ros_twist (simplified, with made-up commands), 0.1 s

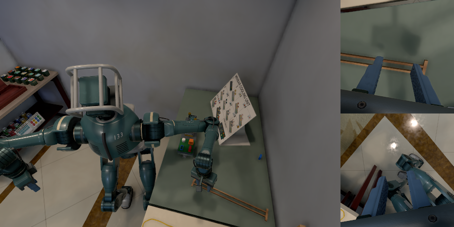R 302 -278 274, 0 0 -100, -74 -67 1, 31. L 278 454 133, 7 9 -99, -59 -80 -11, 44. Base. Camera 669 297 1011, -72 1 -69, 4 100 -2

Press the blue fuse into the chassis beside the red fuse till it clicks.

right_twist: {linear: {x: 0.000, y: 0.000, z: 0.000}, angular: {x: 0.00, y: 0.00, z: 0.00}}
right_gripper: {position: 0.031}
left_twist: {linear: {x: -0.077, y: 0.194, z: 0.002}, angular: {x: 0.01, y: -0.13, z: 0.69}}
left_gripper: {position: 0.044}
cmd_vel: {linear: {x: 0.000, y: 0.000}, angular: {z: 0.00}}
